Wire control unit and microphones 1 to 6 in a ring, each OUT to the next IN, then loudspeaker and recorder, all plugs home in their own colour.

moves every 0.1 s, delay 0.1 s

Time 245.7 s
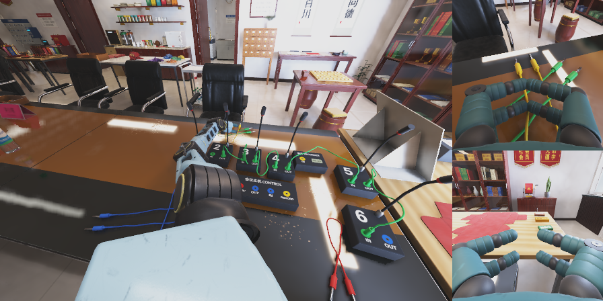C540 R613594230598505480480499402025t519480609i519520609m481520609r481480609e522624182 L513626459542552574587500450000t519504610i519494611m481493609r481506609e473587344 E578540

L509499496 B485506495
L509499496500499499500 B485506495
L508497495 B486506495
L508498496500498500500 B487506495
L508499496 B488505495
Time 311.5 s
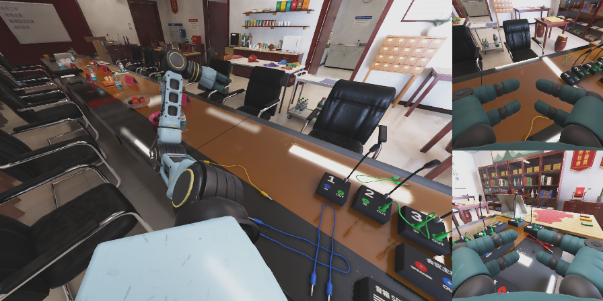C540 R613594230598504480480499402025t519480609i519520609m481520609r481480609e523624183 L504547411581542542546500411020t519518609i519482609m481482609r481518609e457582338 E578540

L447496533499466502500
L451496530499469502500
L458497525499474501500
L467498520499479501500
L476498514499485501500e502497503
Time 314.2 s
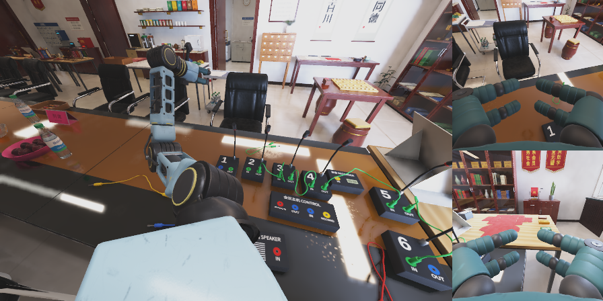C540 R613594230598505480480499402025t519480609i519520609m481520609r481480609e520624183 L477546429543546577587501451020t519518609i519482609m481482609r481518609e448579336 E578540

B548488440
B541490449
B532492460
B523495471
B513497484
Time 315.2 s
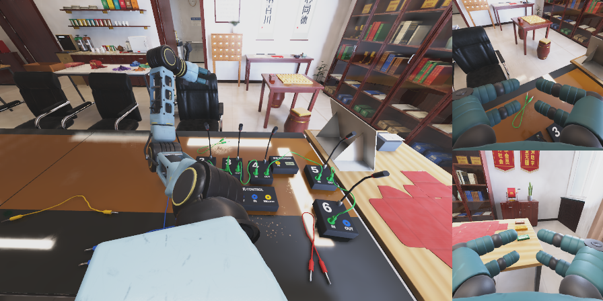C540 R614594230598504480480499402025t519480609i519520609m481520609r481480609e523624182 L477546430544546577587500451020t519518609i519482609m481482609r481518609e456579338 E578540

hold
hold
hold
hold
R500504499e500504501 L500503499e500504500
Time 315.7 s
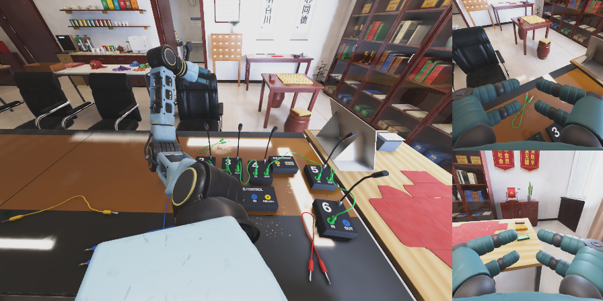C540 R613594230598504480480499402025t519480609i519520609m481520609r481480609e523624182 L477546430544546577587500451020t519518609i519482609m481482609r481518609e455579338 E578540

R500511499e500511501 L500510499e500511500
R500520499e500519500 L500520498e500520500
R500529499e499525499 L500528499e500528499
R500532499e499528499 L500532499e500531498
R500532499e499529499 L500531499e500531499
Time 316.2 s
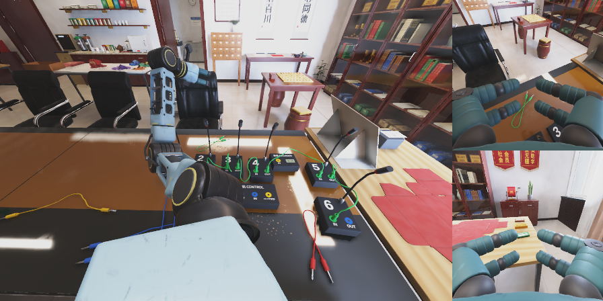C540 R613595230598504480480499402025t519480609i519520609m481520609r481480609e523623182 L477547430544546577587500451020t519518609i519482609m481482609r481518609e455579338 E578540

R500530499e500529500 L500529498e500529500
R500529499e500529500 L500528498e500529500
R500528499e500529501 L500527498e500528501
R500525499e501529502 L500524499e501526502
R500519499e501525503 L500518499e501521503
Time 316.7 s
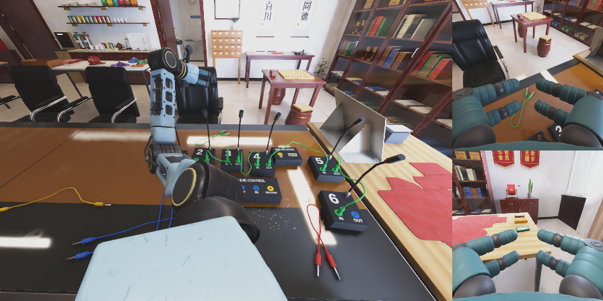C540 R613596230598504480480499402025t519480609i519520609m481520609r481480609e522623182 L477548430544546577587500451020t519518609i519482609m481482609r481518609e455579337 E578540

hold
hold
hold
hold
L501509507498499501500
L503520517496498502500
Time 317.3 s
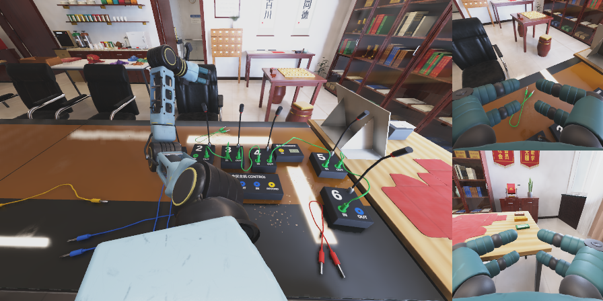C540 R613594230598504480480499402025t519480609i519520609m481520609r481480609e523624183 L477546430544546577587500451020t519518609i519482609m481482609r481518609e455579338 E578540

L505532530493497504500
L507542538490497505500
L508551545488496506500
L508559547487495506500
L505566544487495507500
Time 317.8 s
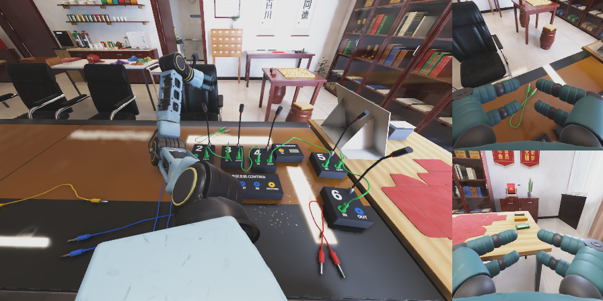C540 R613594230598504480480499402025t519480609i519520609m481520609r481480609e523624183 L480559441539555574588500453020t519518609i519482609m481482609r481518609e458576341 E578540

L502571537488495506500e517486514
L498575525490495506500e511496507
L494577514492495505500e506506501
L490579505495496503500e501517496
L489579499497497502500
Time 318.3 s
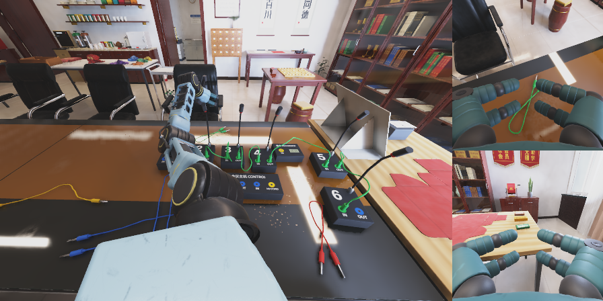C540 R613594230598505480480499402025t519480609i519520609m481520609r481480609e522624182 L481587455530569566591500459020t519518609i519482609m481482609r481518609e464573346 E578540

L490576497499498500500
L492570497501499499500
L495558498503500499500
L497546498503500499500
L498532499503500499500
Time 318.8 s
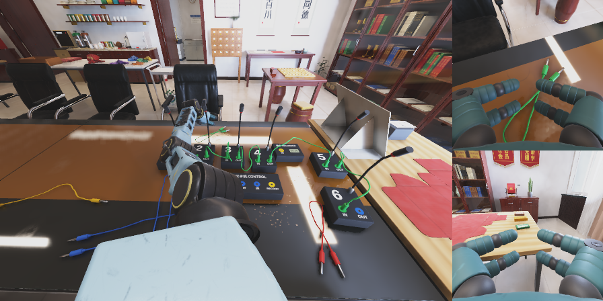C540 R613594230598505480480499402025t519480609i519520609m481520609r481480609e523624182 L477616455527570566592500462020t519518609i519482609m481482609r481518609e464582343 E578540

L498522498502500499500
hold
hold
hold
hold
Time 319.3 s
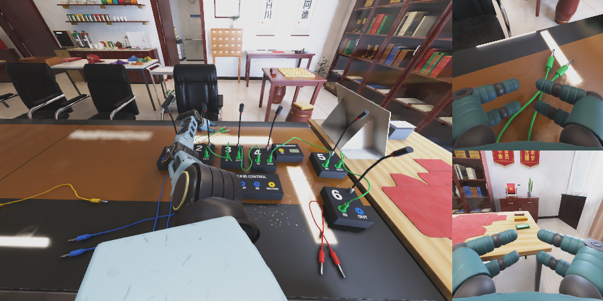C540 R613594230598504480480499402025t519480609i519520609m481520609r481480609e523624182 L477625456528568568592500462020t519518609i519482609m481482609r481518609e466586342 E578540

L500499499
hold
L500499499
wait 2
L495505498501500500500
L491511497501499499500
L490516496502498499500
L491518497
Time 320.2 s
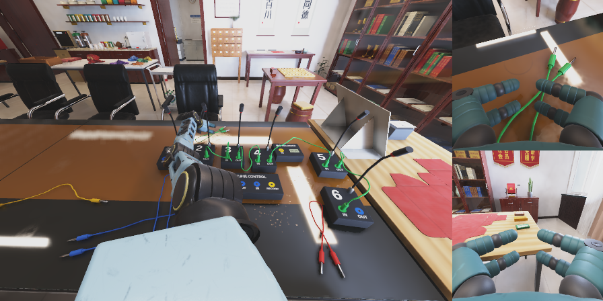C540 R613594230598504480480499402025t519480609i519520609m481520609r481480609e523624183 L475628455528568568593500462020t519518609i519482609m481482609r481518609e466586342 E578540

L495516498
L498514498
L499510498
L500508498
hold
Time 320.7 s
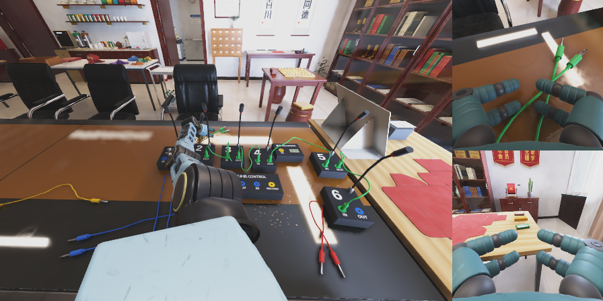C540 R613594230598505480480499402025t519480609i519520609m481520609r481480609e523624183 L473634455527567569593500463020t519518609i519482609m481482609r481518609e467588341 E578540

hold
L499504499m500501501
Lt500495500i500505500m500504501r500496501
hold
Lt500495500i500505500m500504501r500496501
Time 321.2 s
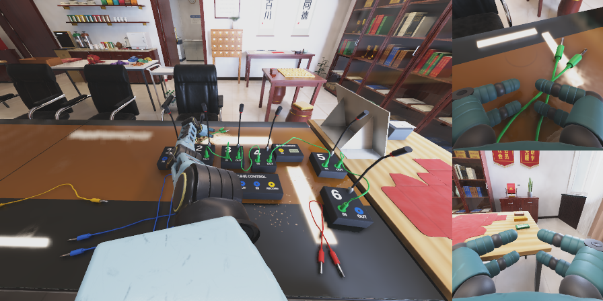C540 R613594231598505480480499402025t519480609i519520609m481520609r481480609e523624183 L473634456527567569593500463016t519516609i519484609m481484608r481516608e468588342 E578540

Lt500495500i500505500m500504501r500496501
Lt500495500i500505500m500504501r500496501
Lt500495500i500505500m500504501r500496501
Lt500495500i500505500m500504501r500496501
Lt500495500i500505500m500504501r500496501
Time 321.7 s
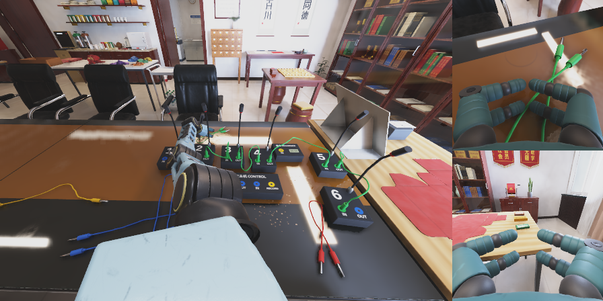C540 R613594231598504480480499402025t519480609i519520609m481520609r481480609e523624183 L473634456527567569593500463001t519508609i519491609m481489608r481510608e468588342 E578540

Lt500495500i500505500m500504501r500496501
Lt500495500i500505500m500504501r500496501
Lt500495500i500506499m500504501r500496501
Lt500495499i500507499m500504501r500495501
Lt500497497i500504496m500501499r500499499
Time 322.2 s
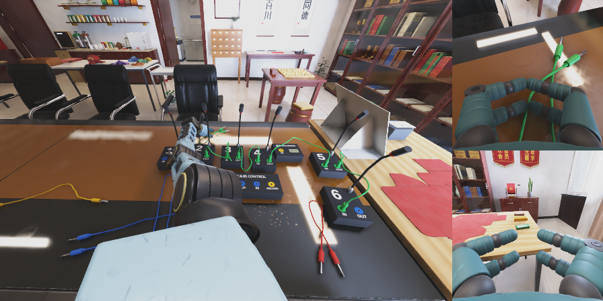C540 R613594231598505480480499402025t519480609i519520609m481520609r481480609e523624184 L473634456527567569593500463000t519504611i519493612m481493609r481507609e468588343 E578540

Lt500494494i500509492m500506496r500494496
Lt500491493i500513489m500510493r500490493
Lt500490492i500516487m500512491r500488491
hold
L499502499m500511492
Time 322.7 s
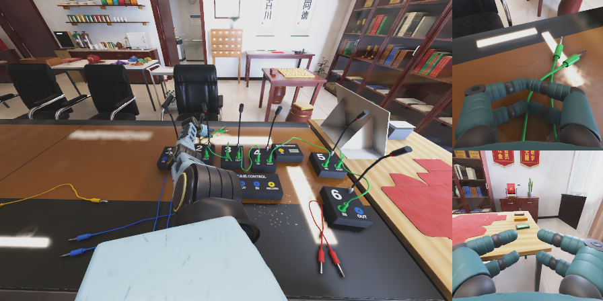C540 R613594231598504480480499402025t519480609i519520609m481520609r481480609e523624183 L473634456527567569593500463000t519503610i519493611m481494608r481506608e468588342 E578540

L499497499
L500491499
L501484500
L503479501
L505477501
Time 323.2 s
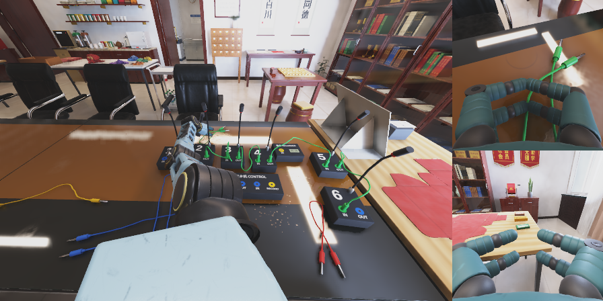C540 R613594230598504480480499402025t519480609i519520609m481520609r481480609e523624182 L474631455527567569593500463000t519503610i519494611m481494608r481506608e467588341 E578540

L505479502
L504485501
hold
hold
L500498499
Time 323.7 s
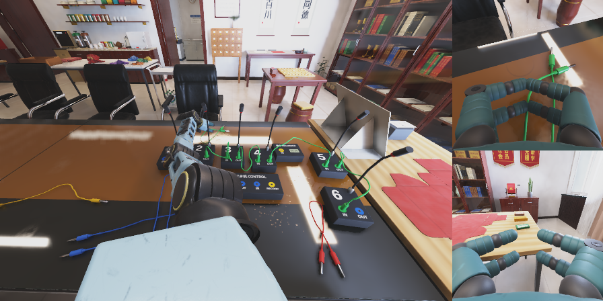C540 R613594230598504480480499402025t519480609i519520609m481520609r481480609e523624182 L475625456527567569593500463000t519503610i519494611m481494608r481506608e466586341 E578540

hold
hold
hold
hold
hold
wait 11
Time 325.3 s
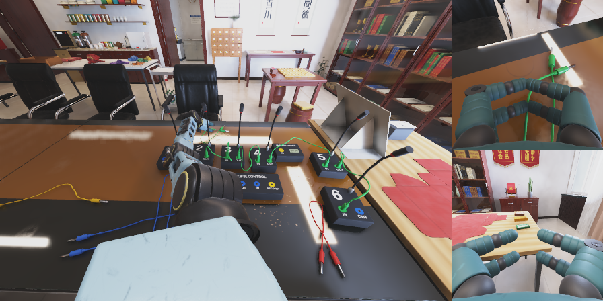C540 R613594230598504480480499402025t519480609i519520609m481520609r481480609e523624183 L475625456527567569593500463000t519503610i519494611m481494608r481506608e466586342 E578540

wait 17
L501486500499499501500
L502471501497499501500
L503453501496499502500e495476509
L505440501495499502500e496470511
L507429498496500502500e496469511
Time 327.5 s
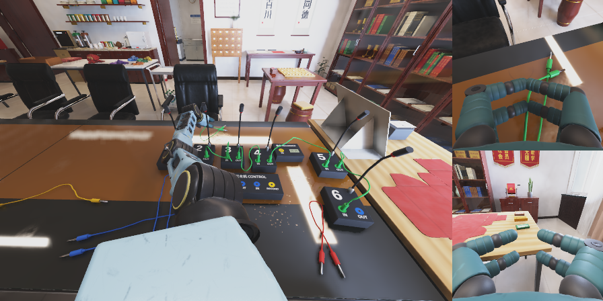C540 R613594230598504480480499402025t519480609i519520609m481520609r481480609e523624182 L475616457526569567593500464000t519503610i519494611m481494608r481506608e465583343 E578540

L510422494497502501500e497471509
L512420486499504500500
L514419478501505500500
L513420471505506498500e495498498
L509420466508505497500
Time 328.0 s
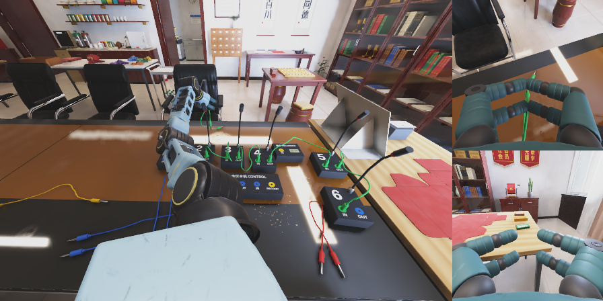C540 R613594230598504480480499402025t519480609i519520609m481520609r481480609e523624182 L480586453528571565592500460000t519503610i519494611m481494608r481506608e462573345 E578540

L500422463510502495500
L491423462512499495500
L480425462514494494500
L472428462515490494500
L466435457517487494500e488510488
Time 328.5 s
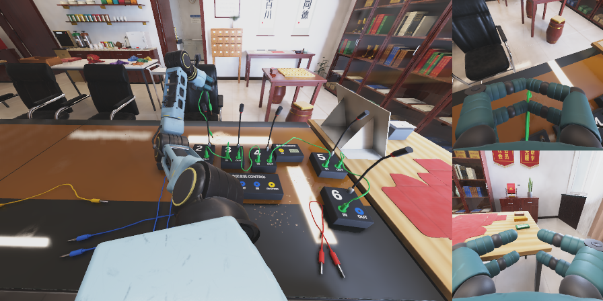C540 R613594230598504480480499402025t519480609i519520609m481520609r481480609e523624182 L478556439532559575592500461000t519503610i519494611m481494608r481506608e460575343 E578540

L464444449518486494500e486517483
L465457438518487494500e485527476
L468470429518488495500e487535471
L473484422517491496500e491542466
L478494418516493497500e495545462
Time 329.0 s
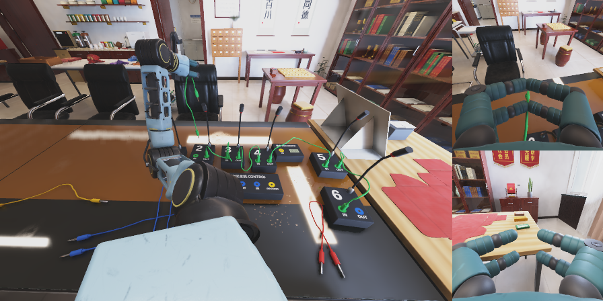C540 R613594230598504480480499402025t519480609i519520609m481520609r481480609e523624183 L465536418521537591597500477000t519503610i519494611m481494608r481506608e455583336 E578540

L488500415515498497500e498544459
L500502416513503497500e504540464
L519503424509512498500e508530476
L537502435504520499500e510518490
L551501449500527500500
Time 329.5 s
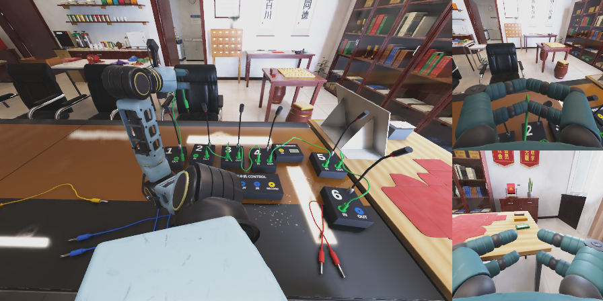C540 R613594231598504480480499402025t519480609i519520609m481520609r481480609e523624183 L464535386524518595597500476000t519503610i519494611m481494608r481506608e454599322 E578540

L560500460498531501500
L564499467497533502500e502495509
L565499469496534502500
L566499470496534503500
L566498470496534503500
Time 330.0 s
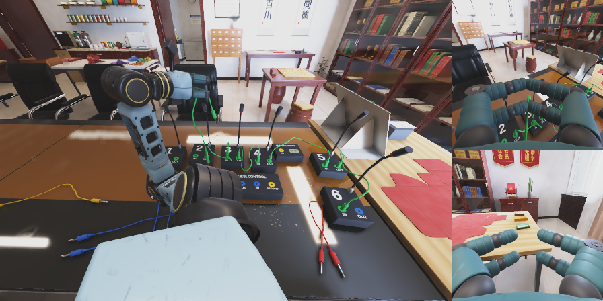C540 R613594231598504480480499402025t519480609i519520609m481520609r481480609e523624183 L488535371559521578580501439000t519503610i519494611m481494608r481506608e456600324 E578540

L566498470496534503500
L565498470497534503500
L565498469497534503500
L564498469498534503500
L561498470498532503500
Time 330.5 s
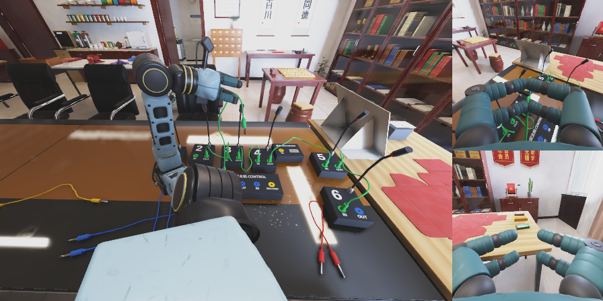C540 R613594231598504480480499402025t519480609i519520609m481520609r481480609e523624183 L514535359585528544546500411000t519503610i519494611m481494608r481506608e459595331 E578540

L556498472499530503500
L549498475499526503500
L543498477499523502500
L536499481499520502500
L530499484500517501500
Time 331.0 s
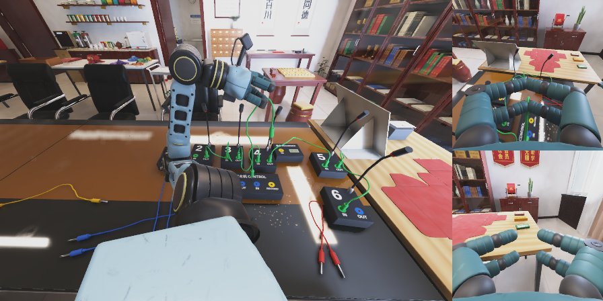C540 R613594231598504480480499402025t519480609i519520609m481520609r481480609e522624183 L535535348594533510511500401000t519503610i519494611m481494608r481506608e463590338 E578540

L524498487500513501500
L517499490500509501500
L511499493500506500500
L505499496
hold
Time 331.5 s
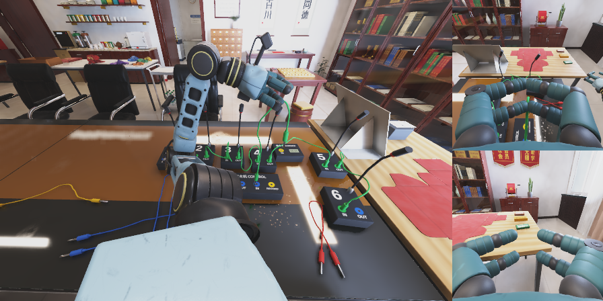C540 R613594230598505480480499402025t519480609i519520609m481520609r481480609e522624183 L543535344594535496495500400000t519503610i519494611m481494608r481506608e465587341 E578540

R499499499
hold
hold
hold
hold
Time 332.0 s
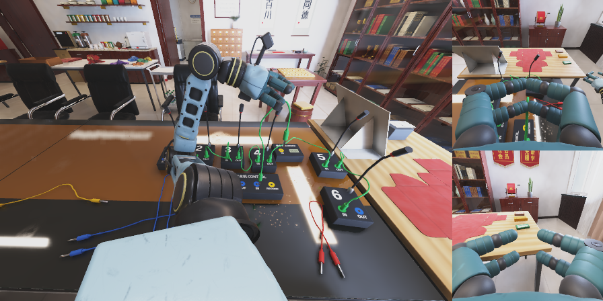C540 R613594231598504480480499402025t519480609i519520609m481520609r481480609e522624183 L543535343594534495495500400000t519503610i519494611m481494608r481506608e465587341 E578540

hold
hold
hold
hold
hold
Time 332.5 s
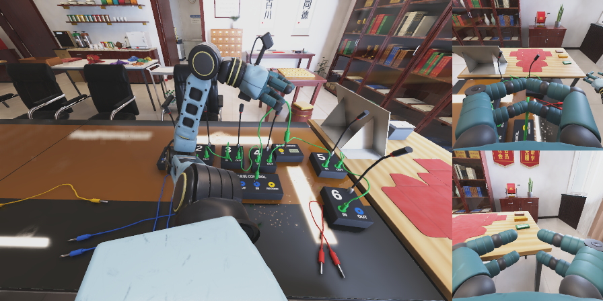C540 R613594231598504480480499402025t519480609i519520609m481520609r481480609e522624183 L543534343594534495495500400000t519503610i519494611m481494608r481506608e465587341 E578540

B498500506
B494501517
B490502530
B486503543
L497499499 B483504554
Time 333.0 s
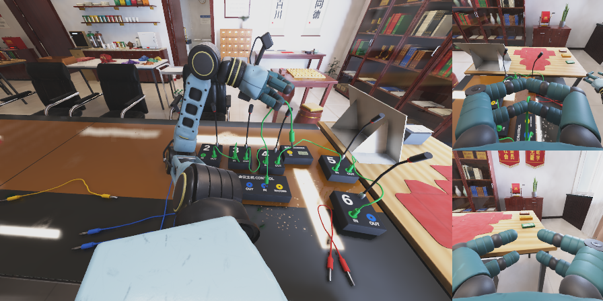C540 R613594231598505480480499402025t519480609i519520609m481520609r481480609e522624182 L543535344594534495495500400000t519503610i519494611m481494608r481506608e467587342 E578540

B480504563
B477504570
B475504575
B475504577
B475504576
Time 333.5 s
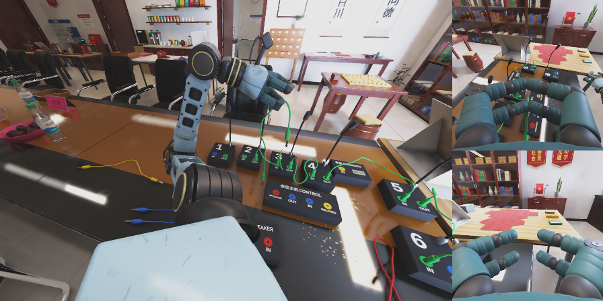C540 R613594230598504480480499402025t519480609i519520609m481520609r481480609e522624182 L543535343594534495495500400000t519503610i519494611m481494608r481506608e470587342 E578540

B476504574
B477504569
B480503562
B483503553
B486502543
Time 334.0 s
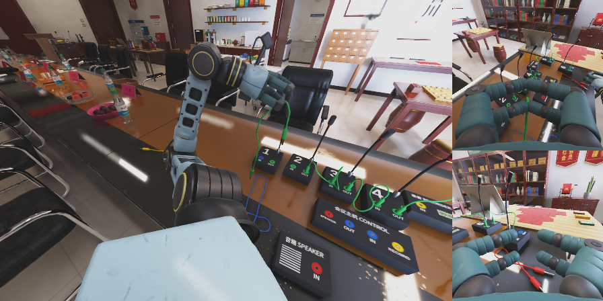C540 R614594230598504480480499402025t519480609i519520609m481520609r481480609e523624182 L543534343594534495495500400000t519503610i519494611m481494608r481506608e469587341 E578540

B490502530
B495501516
B498501508
B498503511
B495506523
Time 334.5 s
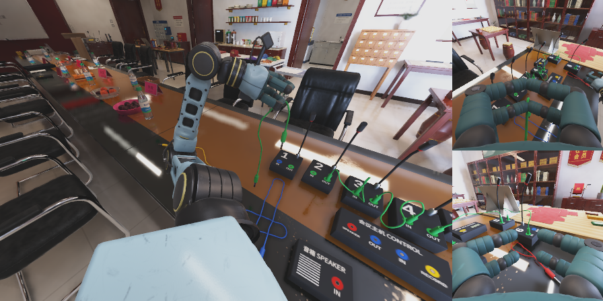C540 R613594230598505480480499402025t519480609i519520609m481520609r481480609e522624183 L543534343594534495495500400000t519503610i519494611m481494608r481506608e465587341 E578540

B492509536
B489512548
B487515559
B485516567
B483517572
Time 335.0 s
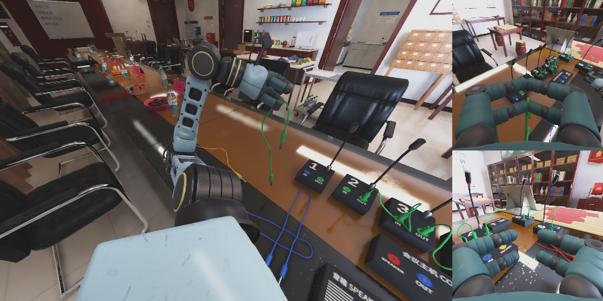C540 R613594231598505480480499402025t519480609i519520609m481520609r481480609e522624181 L543535344594534495495500400000t519503610i519494611m481494608r481506608e469587341 E578540

B482518576
B483518577
B483518576
B484517571
B485515565
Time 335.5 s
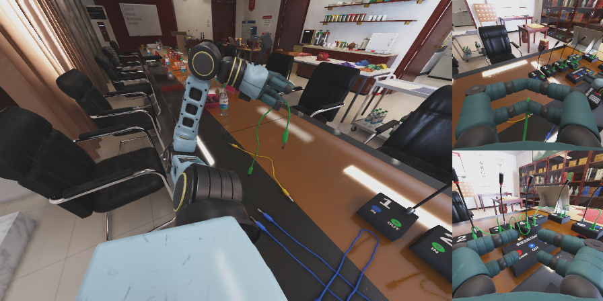C540 R613594230598505480480499402025t519480609i519520609m481520609r481480609e522624181 L543535343594534495495500400000t519503610i519494611m481494608r481506608e469587341 E578540

B487513557
B490511547
B493509535
B495506522
B498502509
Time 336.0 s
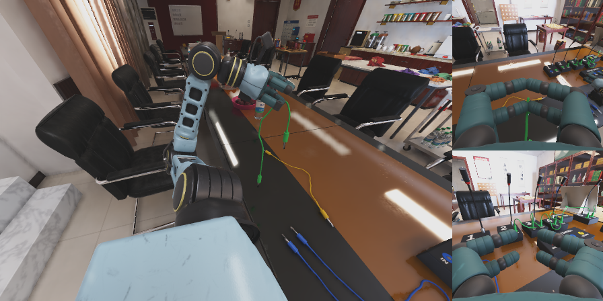C540 R613594230598504480480499402025t519480609i519520609m481520609r481480609e523624182 L543534343594534495495500400000t519503610i519494611m481494608r481506608e467587341 E578540

hold
hold
hold
hold
hold
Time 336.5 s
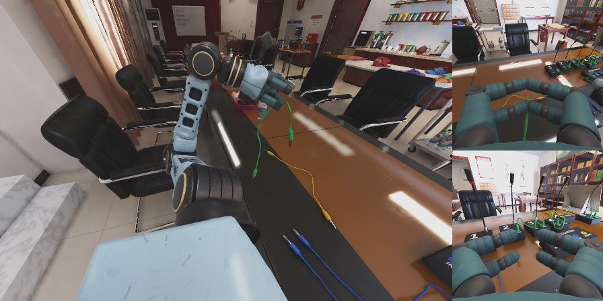C540 R613594231598505480480499402025t519480609i519520609m481520609r481480609e522624183 L543534343594534495495500400000t519503610i519494611m481494608r481506608e465587341 E578540

hold
hold
hold
hold
E492501
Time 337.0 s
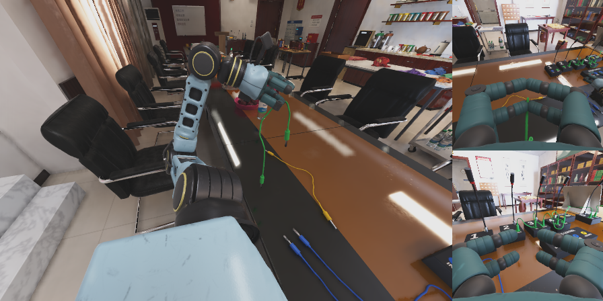C540 R613594231598505480480499402025t519480609i519520609m481520609r481480609e522624183 L543535343594534495495500400000t519503610i519494611m481494608r481506608e465587341 E578540

E471504
E440509
E407513
E379517
E359520
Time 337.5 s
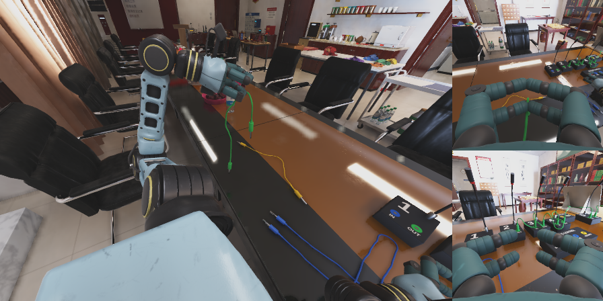C542 R609593260600504506506499400025t519480609i519520609m481520609r481480609e534623190 L512534351592534520521500402000t519503610i519494611m481494608r481506608e437586328 E562542

E348522
E349522
E360520
E382516
E413512
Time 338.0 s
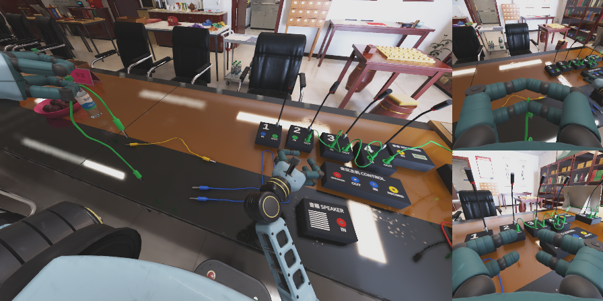C548 R556591328567505574574499433025t519480609i519520609m481520609r481480609e552621225 L424531324552534579584500445000t519503610i519494611m481494608r481506608e386584256 E518548

E448507
hold
hold
hold
hold
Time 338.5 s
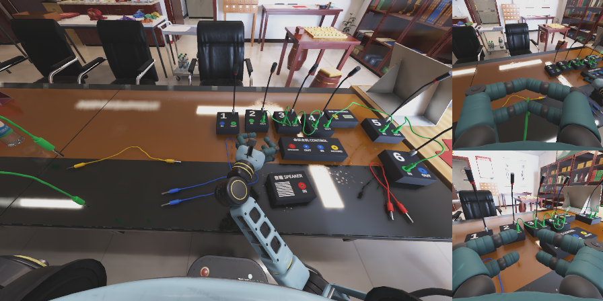C550 R532590339547504588588499453025t519480609i519520609m481520609r481480609e552620238 L404531303531534589594500467000t519503610i519494611m481494608r481506608e384583228 E504550

hold
hold
hold
hold
hold
